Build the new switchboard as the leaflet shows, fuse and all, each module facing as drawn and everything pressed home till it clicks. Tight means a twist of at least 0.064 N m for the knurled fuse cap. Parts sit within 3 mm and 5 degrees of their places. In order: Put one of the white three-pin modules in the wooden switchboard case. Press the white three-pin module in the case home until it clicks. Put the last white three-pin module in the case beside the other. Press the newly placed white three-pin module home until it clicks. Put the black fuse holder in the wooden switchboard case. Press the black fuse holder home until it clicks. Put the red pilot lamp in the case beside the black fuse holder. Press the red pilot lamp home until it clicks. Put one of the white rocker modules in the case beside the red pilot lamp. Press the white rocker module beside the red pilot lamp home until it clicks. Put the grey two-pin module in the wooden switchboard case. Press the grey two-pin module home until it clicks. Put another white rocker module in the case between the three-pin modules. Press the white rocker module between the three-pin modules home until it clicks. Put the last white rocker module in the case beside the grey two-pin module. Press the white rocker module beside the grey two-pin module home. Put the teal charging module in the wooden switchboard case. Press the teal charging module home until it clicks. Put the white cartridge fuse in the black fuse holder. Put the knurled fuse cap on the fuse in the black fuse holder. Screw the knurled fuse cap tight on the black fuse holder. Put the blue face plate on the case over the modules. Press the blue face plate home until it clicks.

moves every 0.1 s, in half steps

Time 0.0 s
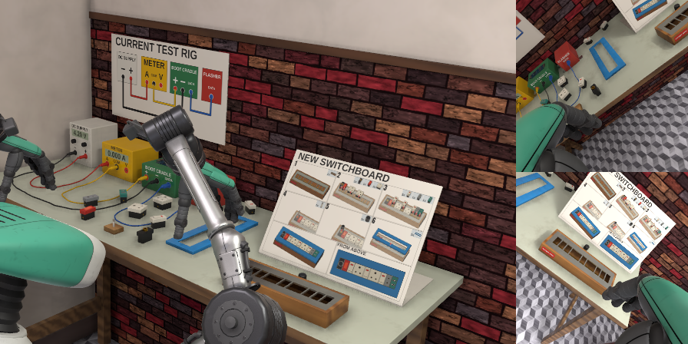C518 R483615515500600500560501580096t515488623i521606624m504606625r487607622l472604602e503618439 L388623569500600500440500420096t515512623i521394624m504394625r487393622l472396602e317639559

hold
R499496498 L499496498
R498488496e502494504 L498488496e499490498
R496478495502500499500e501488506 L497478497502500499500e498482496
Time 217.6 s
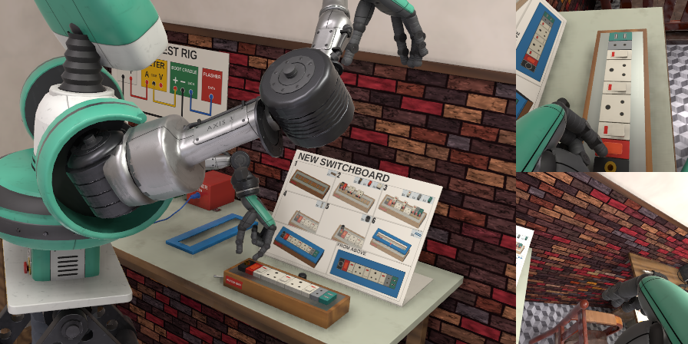C518 R553538519499600500593501537096t515488623i521606624m504606625r487607622l472604602e518541444 L506669603466589469406470515014t515474625i515433625m507456574r490460566l479461560e415622618

L500472500
L500484500
hold
hold
hold
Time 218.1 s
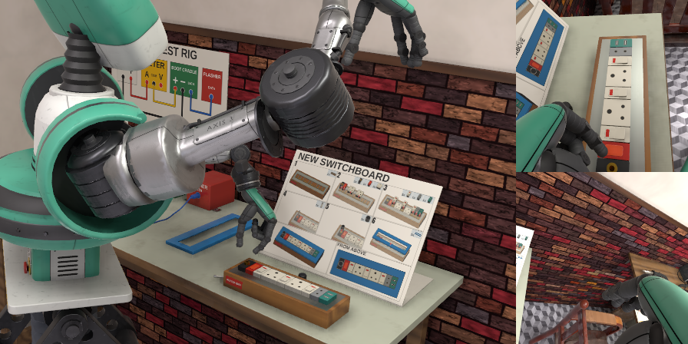C518 R553538519499600500593501537096t515488623i521606624m504606625r487607622l472604602e518541444 L506665603467589469406470515014t515474625i515433625m507456574r490460566l479461560e415621619

Lt500503500i500495501
Lt499514502i499483502
Lt500527501i500473501
Lt500532498i500470497
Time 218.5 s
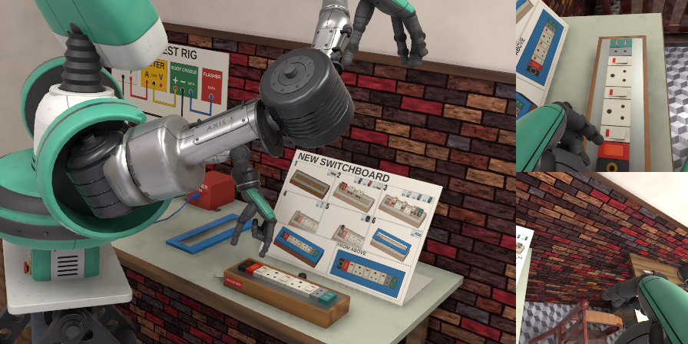C518 R553538519499600500593501537096t515488623i521606624m504606625r487607622l472604602e518541444 L506665603467589469406470515045t515494626i514410627m507456574r490460566l479461560e415621619

Lt501524496i501479496
Lt500513497
hold
Li500499500
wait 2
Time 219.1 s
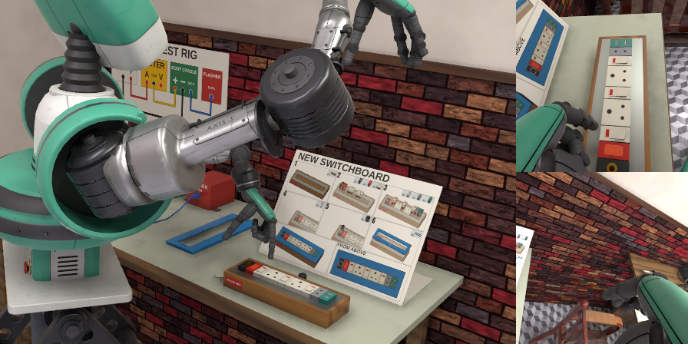C518 R553538519499600500593501537096t515488623i521606624m504606625r487607622l472604602e518541444 L506665603467589469406470515072t515512623i515394624m507456574r490460566l479461560e415621619

hold
L494490502500490497500t500490502i500511502
L488484502502476496500t500484501i500517500
L480488504502462493500t500485499i500516496
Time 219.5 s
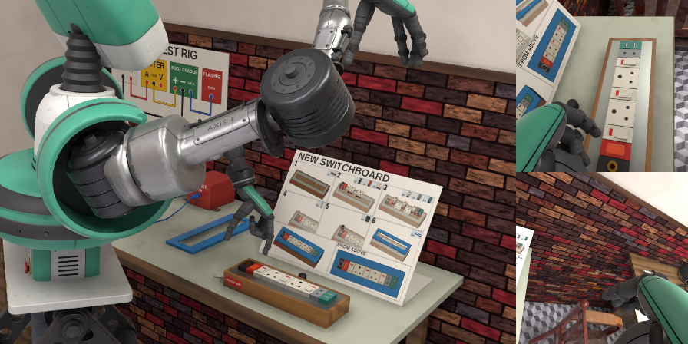C518 R553538519499600500593501537096t515488623i521606624m504606625r487607622l472604602e518541444 L505663604472590466404472503052t515500624i515409625m507456574r490460566l479461560e412620620

L474494504504452492500t500489493i500512488
L474498504505446490500t501490487i501511484
L476500502505446490500t501490485i501510488
L476500502506446492500t501490489i501510495
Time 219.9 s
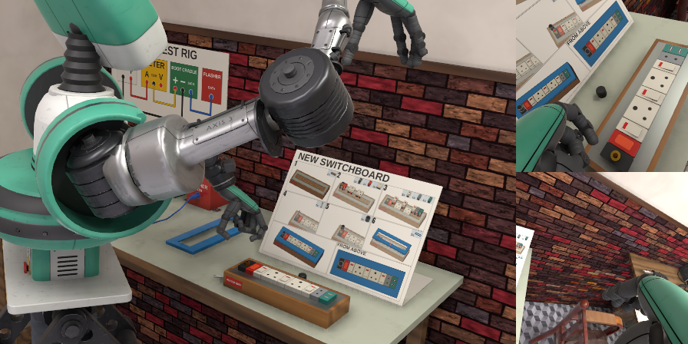C518 R553538519499600500593501537096t515488623i521606624m504606625r487607622l472604602e518541444 L500663605493592462409479464030t516486610i516424608m507456574r490460566l479461560e397617620

L474500504508446494500t501488494i501510499e448508479
L474500504509444492500t501490498i501510500
L474500501509444495500t501490499i501505499
L474500501510444497500t500499500i500501499
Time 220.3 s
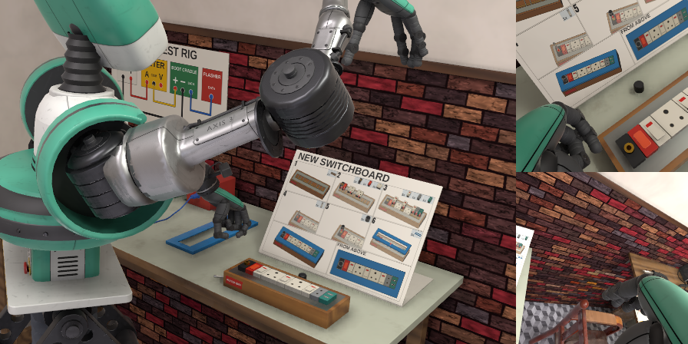C518 R553538519499600500593501537096t515488623i521606624m504606625r487607622l472604602e518541444 L495663606512595470431486429013t517473606i517434607m507456574r490460566l479461560e387620614

L476500502510444497500t499503499i500502499m500500497r500500498l500499498
L477502501510446497500t500503500i500502501m499500500r500499500l500499500
L477502501510446499500t500497500i500502501r500500501
L477504501511444501500r500500501l500501501
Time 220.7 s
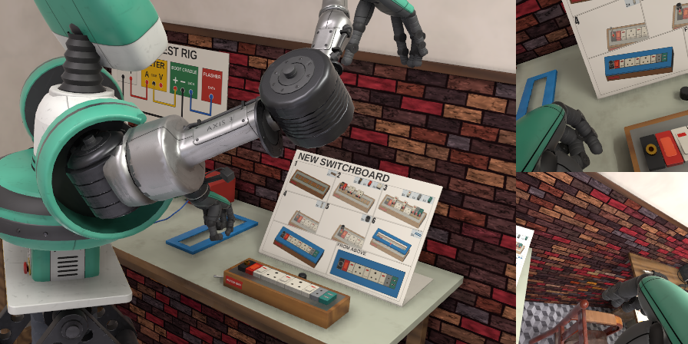C518 R553538519499600500593501537096t515488623i521606624m504606625r487607622l472604602e518541444 L490663606523596482459493409014t517475606i518436608m506457574r490460566l479460559e385628605

L479512503511444501500t501496500
L480534501510452502500t500500499i500502499
L484554500507460505500t500498499i500504498m500500497r500500497l500499498e517526464
L492564499505476503500t500501500i500500499m501500500r500500499l501500500e511516475
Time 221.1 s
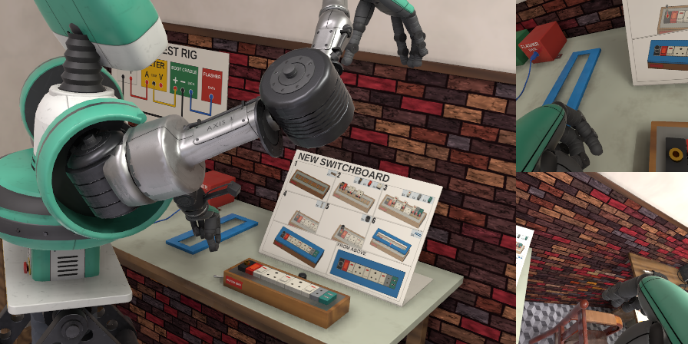C518 R553538519499600500593501537096t515488623i521606624m504606625r487607622l472604602e518541444 L486671607525597499497500400009t517471606i518438607m506457572r490460565l478461558e388635596

L497564500501490502500t500498500i500502499m501500500l500500499e500508484
L499556498i500498501m500500502r500500502l500500501
L500538500500500500500r500500501
L500520500
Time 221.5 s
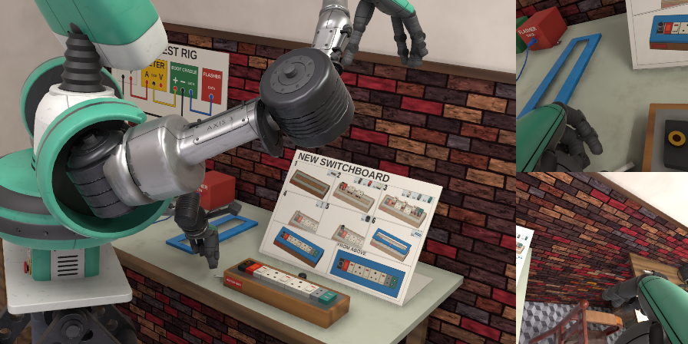C518 R553538519499600500593501537096t515488623i521606624m504606625r487607622l472604602e518541444 L486681607525597500498500400008t517470606i518436608m506457574r490460566l478461559e388636593

hold
L500500500t500500501
hold
L500502500
L500514500500498500500
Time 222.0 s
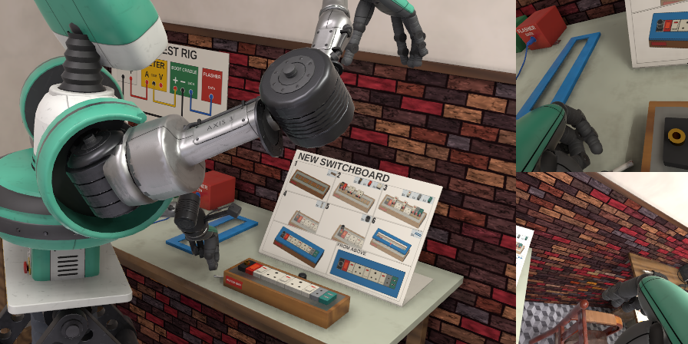C518 R553538519499600500593501537096t515488623i521606624m504606625r487607622l472604602e518541444 L486682607525597500499500400009t517470607i518436608m506457574r490460566l478461559e388636593

L501526502
L503530500
L501528502
L500522500
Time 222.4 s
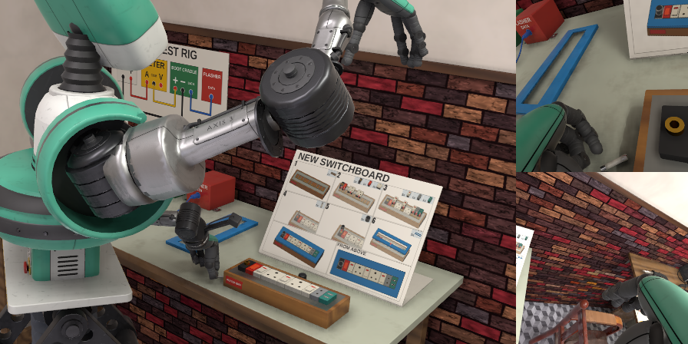C518 R553538519499600500593501537096t515488623i521606624m504606625r487607622l472604602e518541444 L486688607525597500499500400009t517470607i518436608m506457574r490460566l478461559e389637592

L500514500500498500500
L500506500
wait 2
L500500500
L500502500
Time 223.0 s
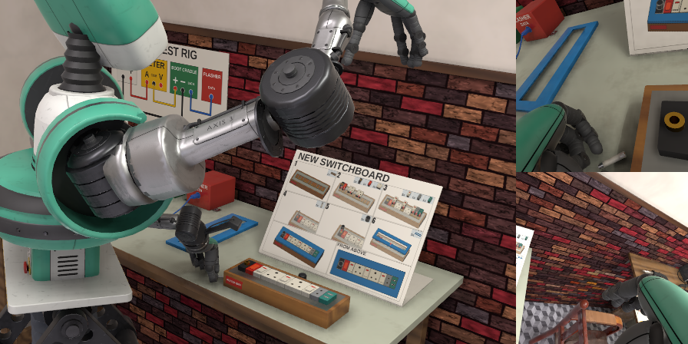C518 R553538519499600500593501537096t515488623i521606624m504606625r487607622l472604602e518541444 L486690607525597500500500400009t517470607i518436608m506457574r490460566l478461559e389638591

L500504500
L500504500
L500504500
L499504498
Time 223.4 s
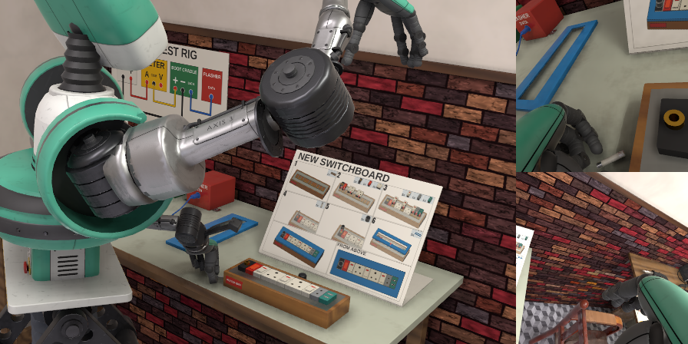C518 R553538519499600500593501537096t515488623i521606624m504606625r487607622l472604602e518541444 L487691607525597500500500400008t517470607i518436608m506457574r490460566l478461559e389638591

L499504498
L500506500
L500500500t500501500
hold
hold
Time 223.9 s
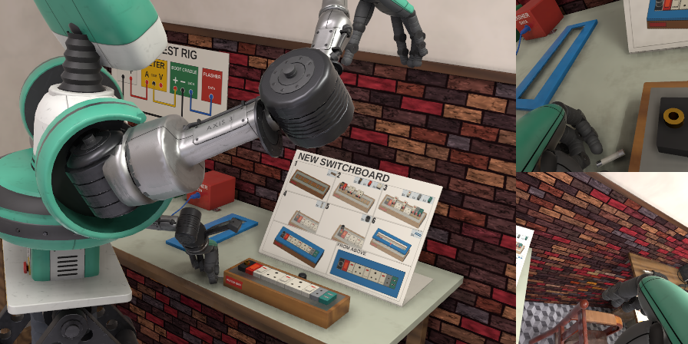C518 R553538519499600500593501537096t515488623i521606624m504606625r487607622l472604602e518541444 L486691607525597500500500400009t517470606i518436608m506457574r490460566l478461559e389638591

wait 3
Lt501499501i500501500
Lt500495501i500505500
hold
L498500501t500496500i501505500
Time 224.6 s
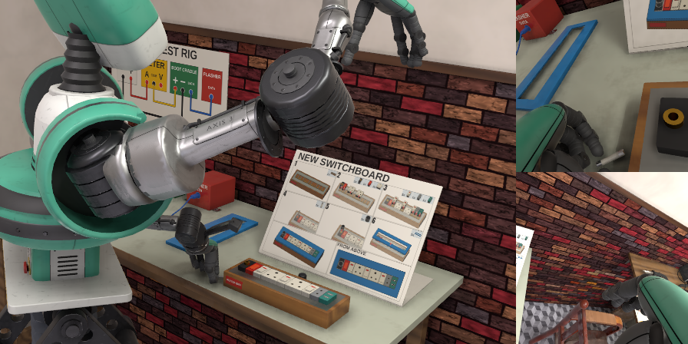C518 R553538519499600500593501537096t515488623i521606624m504606625r487607622l472604602e518541444 L486691607525597500500500400004t518467607i518439608m506457574r490460566l478461559e389638591

Li501505500
Li501505500
Lt500498500i500505500
Lt500497500i500505500
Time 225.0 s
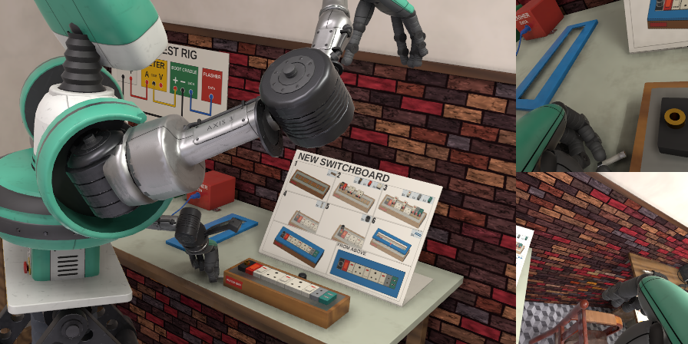C518 R553538519499600500593501537096t515488623i521606624m504606625r487607622l472604602e518541444 L486691607525597500500500400000t518464606i519445608m506457574r490460566l478461559e389638591

Lt500497500
Lt500501499i500501499
L500502500t500499498i501503497m500499499r500500499l501500499
Lt500498498i501504497m500500497r500500497l501500497
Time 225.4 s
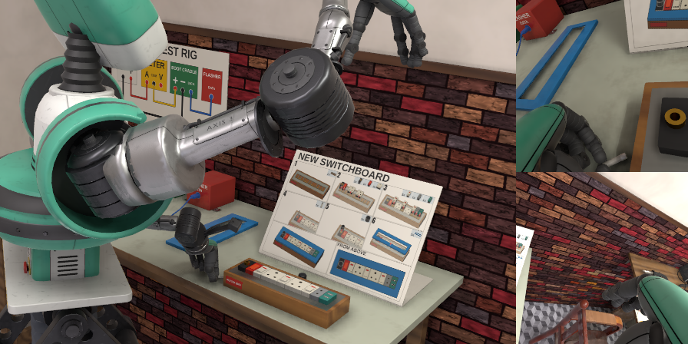C518 R553538519499600500593501537096t515488623i521606624m504606625r487607622l472604602e518541444 L486691607525597500500500400000t518464606i519447608m506457574r490460566l479461559e389638591

L500502500m500500497
L500502500t500497499m500500497r500500497l500500497
L500504500i500503499m500500497r500500497l500500498
Lm500500497r500500497l500500498
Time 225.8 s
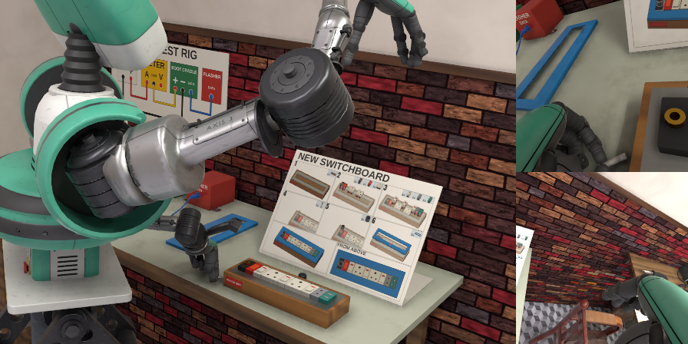C518 R553538519499600500593501537096t515488623i521606624m504606625r487607622l472604602e518541444 L486691607525597500500500400000t518464605i519448607m506457569r490460561l479461555e389638591

L500502500m500500497r500500497l500499498
Lm500500497r500499498
Lm500500497r500499498l500499498
hold
hold
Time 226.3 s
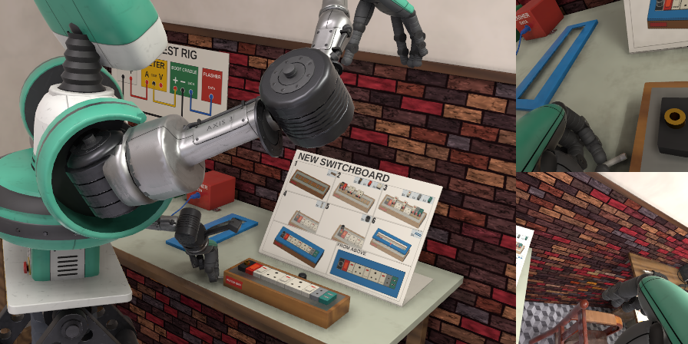C518 R553538519499600500593501537096t515488623i521606624m504606625r487607622l472604602e518541444 L486691607525597500500500400000t518464606i519448608m506456565r490459559l478459553e389638591

L500496500m500499499r499499499
L500490500
L500484500r500499499
L500482500t500498499i500502499m500500501r500499501l501500501
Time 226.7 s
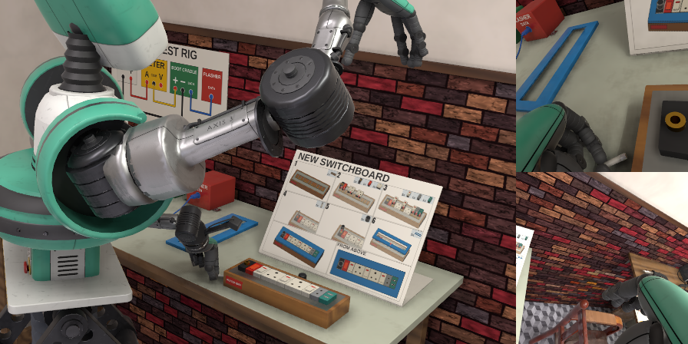C518 R553538519499600500593501537096t515488623i521606624m504606625r487607622l472604602e518541444 L486689607525597500500500400000t518464606i519448608m506456564r490458557l478459552e389638591

L500480500m500500502r500500502
L500480500m500500503l500500502
L500476500
L500470500
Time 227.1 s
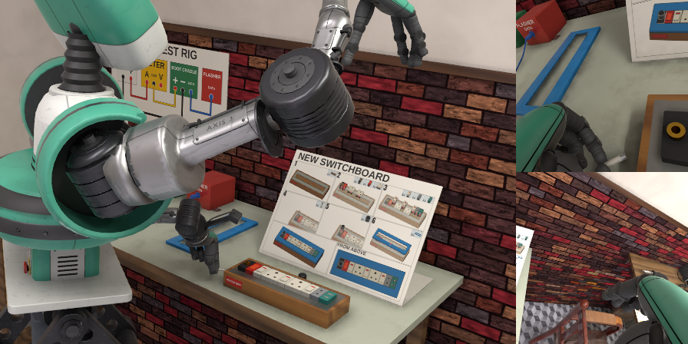C518 R553538519499600500593501537096t515488623i521606624m504606625r487607622l472604602e518541444 L486685607525597500500500400000t518464606i519448608m507456567r490458559l478459554e389637591

L500464500
L502460499
L502462499
L500466500e505496512
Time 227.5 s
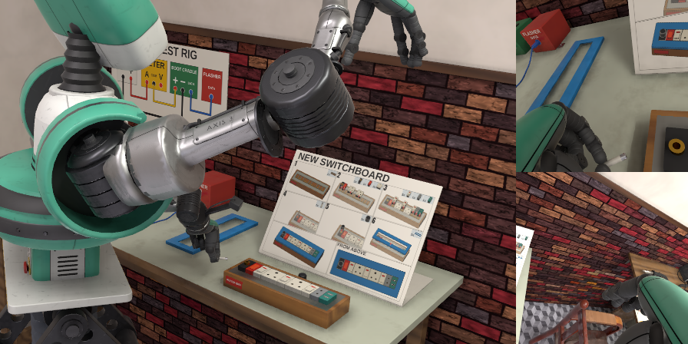C518 R553538519499600500593501537096t515488623i521606624m504606625r487607622l472604602e518541444 L486678607525597500500500400000t518464606i519448608m507456567r490458560l478459554e389637592

L500476500
L500486500
hold
hold
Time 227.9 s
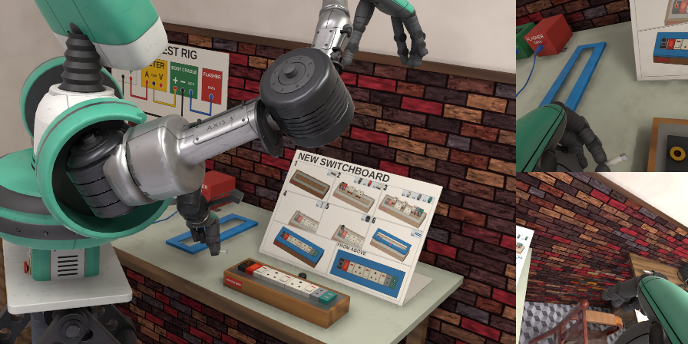C518 R553538519499600500593501537096t515488623i521606624m504606625r487607622l472604602e518541444 L486673607525597500500500400000t518464606i519448608m507456567r490458560l478459554e390637593

hold
L499470498
L499438498
L500414500500502500500
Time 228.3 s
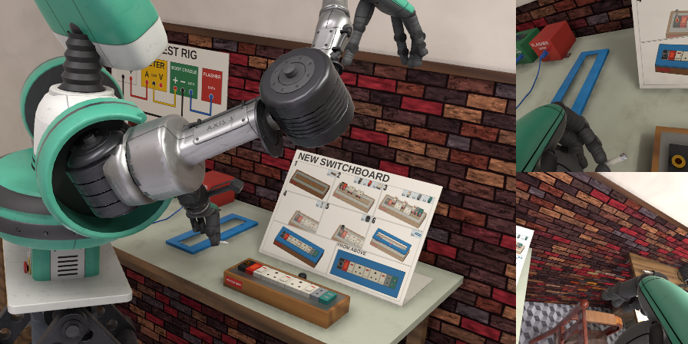C518 R553538519499600500593501537096t515488623i521606624m504606625r487607622l472604602e518541444 L486665607525597500500500400000t518464606i519448608m507456567r490458560l478459554e391637594

L501404507501504502500e529498522
L506414532504514505500e525486539
L512436558504528507500t501497499i501503498
L518464564506540510500t501498500
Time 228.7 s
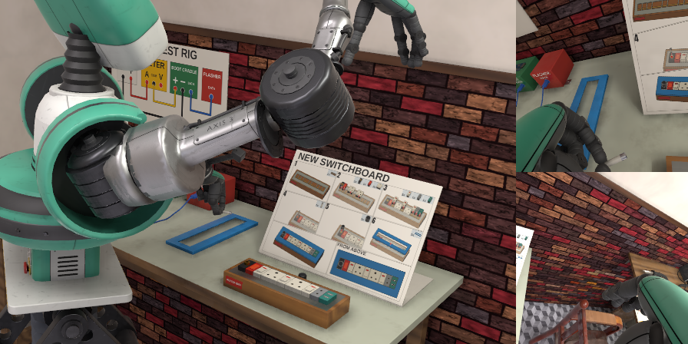C518 R553538519499600500593501537096t515488623i521606624m504606625r487607622l472604602e518541444 L488649616521598499485502401000t518464606i519448608m507456567r490458560l478459554e395634601

L520486551508550512500
L521498524509554511500r500500501
L521500500511554509500i500503499
L522500489512554508500t500497499e486464533
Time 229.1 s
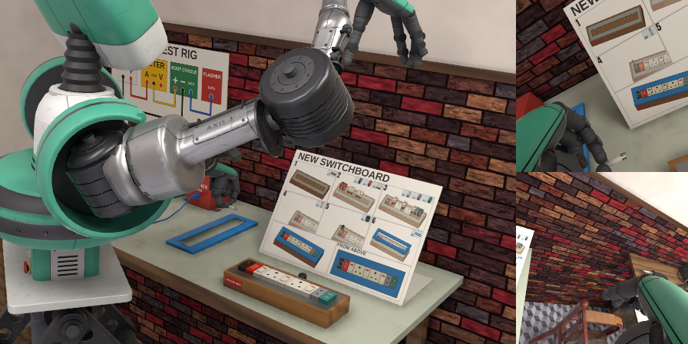C518 R553538519499600500593501537096t515488623i521606624m504606625r487607622l472604602e518541444 L492648620512599499448505414000t518464606i519448608m506456567r490458560l478459554e392627609

L523500483514554507500i500504498r500500499
L521502482512556505500t500496498m500500499l501500499
L520502483512556505500m500500498r500499498l501500498
L520502483513554502500r500499498
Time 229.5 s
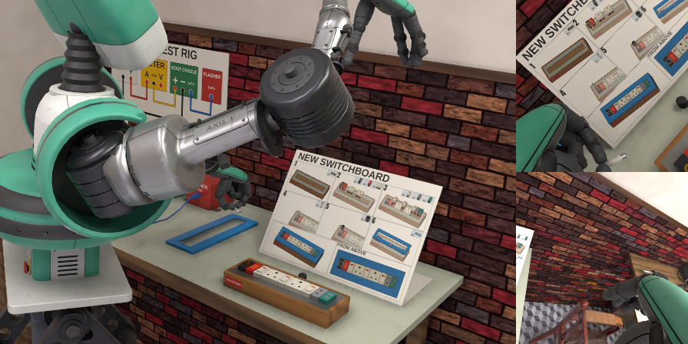C518 R553538519499600500593501537096t515488623i521606624m504606625r487607622l472604602e518541444 L497648617508600505418509443000t518464606i519448608m507456566r490458559l479459553e390620615

L519502482514554501500m500500498
L519502482513554500500
L519502482514554498500
L517502483513556497500
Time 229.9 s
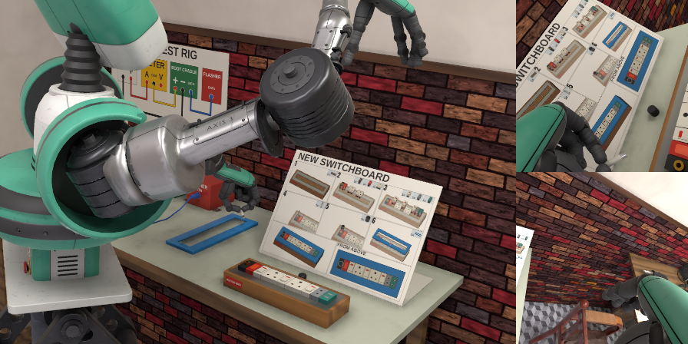C518 R553538519499600500593501537096t515488623i521606624m504606625r487607622l472604602e518541444 L500648614510599511404513475000t518463606i519448608m507456565r490458558l479459553e389612620

L518502484513556497500
L518502484513554494500e503448529
L518502484512554492500e505446527
L517506483511556491500
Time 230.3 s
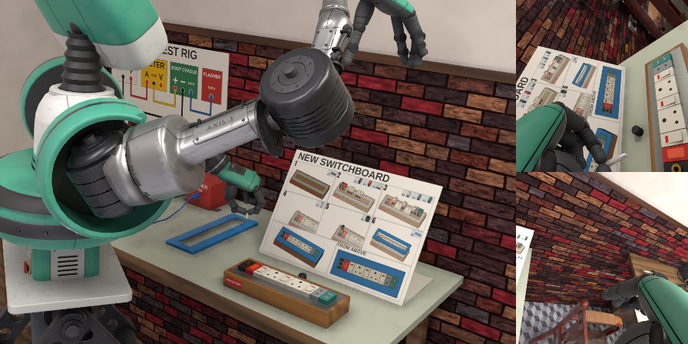C518 R553538519499600500593501537096t515488623i521606624m504606625r487607622l472604602e518541444 L505648611521597516404517522000t518463606i519448608m507456564r490458558l479459553e389602626

L517512486509554489500
L514532488508552491500
L513548491507548489500
L512562492504536492500
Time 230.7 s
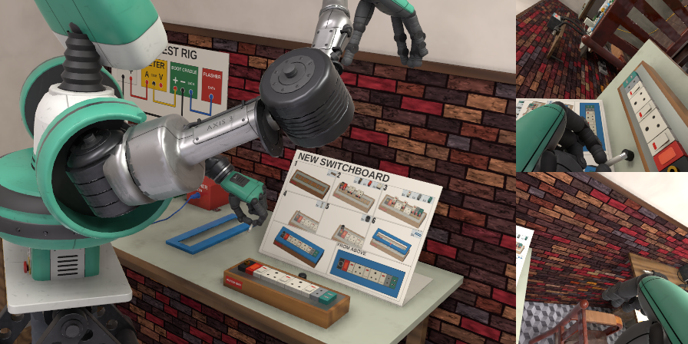C518 R553538519499600500593501537096t515488623i521606624m504606625r487607622l472604602e518541444 L509655608533594513420521556000t518463606i519448608m507456564r490458558l479459553e393598629

L507568496500520494500
L503558497500510497500
L499542498
L499522498t500497499i501503498m500500501
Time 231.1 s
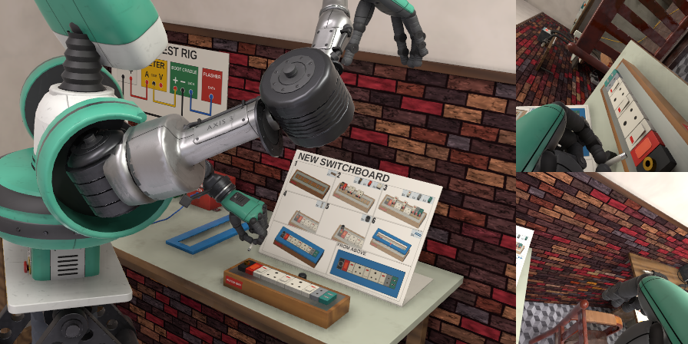C518 R553538519499600500593501537096t515488623i521606624m504606625r487607622l472604602e518541444 L510666608535593510424522562000t518463606i519448608m507456564r490458558l479459553e395606626

Lm500500502r500501501l500500501
Lm500500503r500501502l500500502
hold
L500500500502500499500
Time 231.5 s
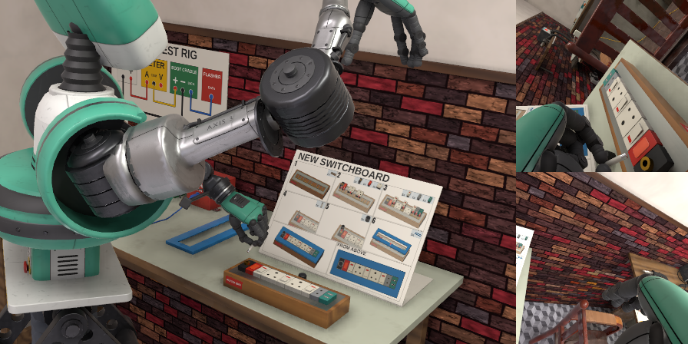C518 R553538519499600500593501537096t515488623i521606624m504606625r487607622l472604602e518541444 L510667608535593510424522562000t518463606i519448608m507456567r490459560l478459554e395607626

L497500500506498498500
L496500498512496495500
L496500495519496492500
L498500494527494488500
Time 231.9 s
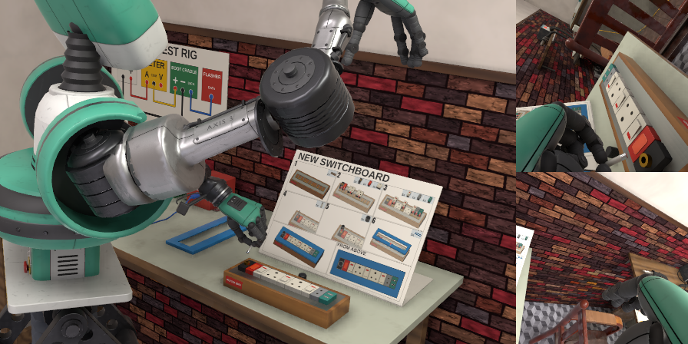C518 R553538519499600500593501537096t515488623i521606624m504606625r487607622l472604602e518541444 L509667608538591519424519562000t518463607i519448608m507456567r490459560l478459554e393606625

L498498491530494485500
L495498491533492483500
L495500491535492483500
L495502494538492483500
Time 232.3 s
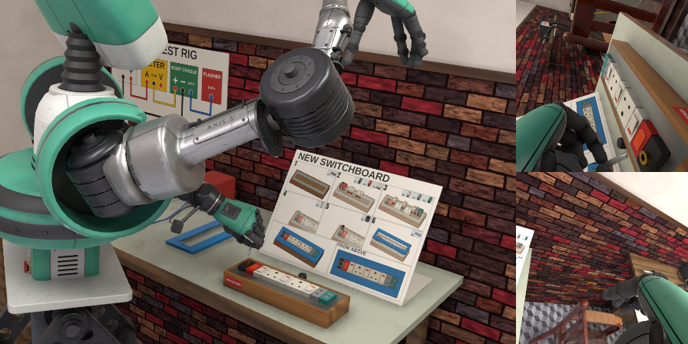C518 R553538519499600500593501537096t515488623i521606624m504606625r487607622l472604602e518541444 L509666607546577544422512561000t518463607i519448608m507456567r490459560l478459554e388615618

L495502494540490482500e467576415
L495502494537490482500i500504498e467574405
L494502492537490482500t500496498m500500499e472564403
L495504491537492485500t501496498i501504497r500499499l500500499e477554402
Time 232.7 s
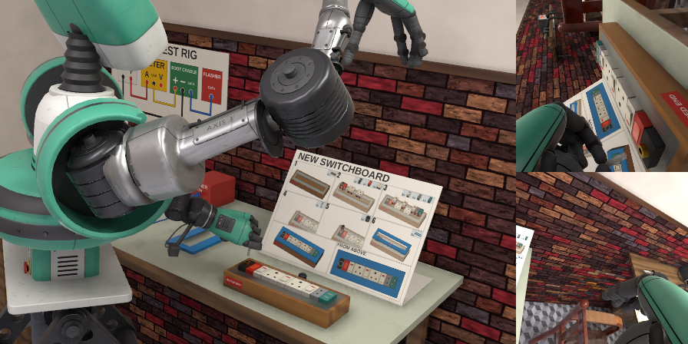C518 R553538519499600500593501537096t515488623i521606624m504606625r487607622l472604602e518541444 L508666606551555566419505558000t518463606i519448608m507456567r490459560l478459554e381630599

L496504493534492484500i501505497m500500498r500499498e483544399
L496504495531492484500i501504497l500500498
L495506494528494487500t500497499i500504498l501500499
L495506494523494491500
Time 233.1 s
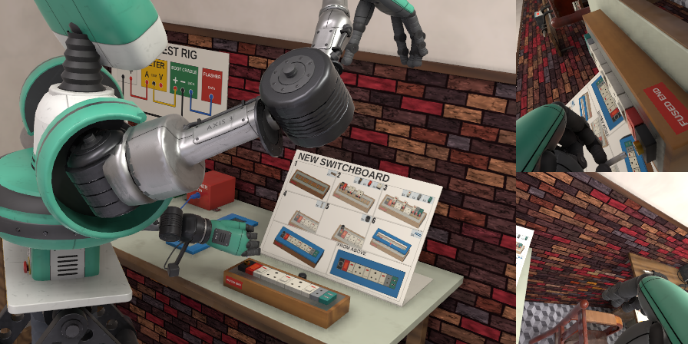C518 R553538519499600500593501537096t515488623i521606624m504606625r487607622l472604602e518541444 L507666605551535578416500555000t518463607i519448608m507456565r490458558l479459553e379637579

L499502496518496493500
L500502497513496494500i501503498m500500501r500501501l500500501
L499502498m500500502
Lr500501502l500500502
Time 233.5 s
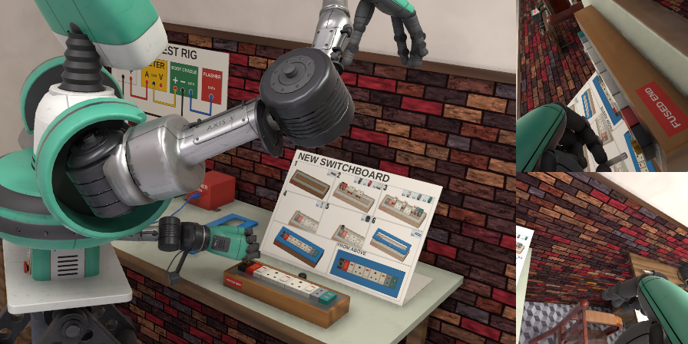C518 R553538519499600500593501537096t515488623i521606624m504606625r487607622l472604602e518541444 L507667604550527582415499553000t518463607i519448609m507456567r490459559l478459554e380640567

hold
hold
L499502498
L499504496
L499506496
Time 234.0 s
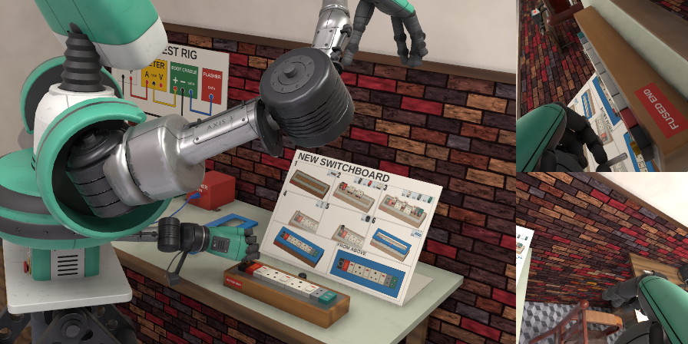C518 R553538519499600500593501537096t515488623i521606624m504606625r487607622l472604602e518541444 L506667604550527582415499553000t518463607i519448609m507456567r490459560l478459555e379640566

L500506497
L500506500
hold
L500502500
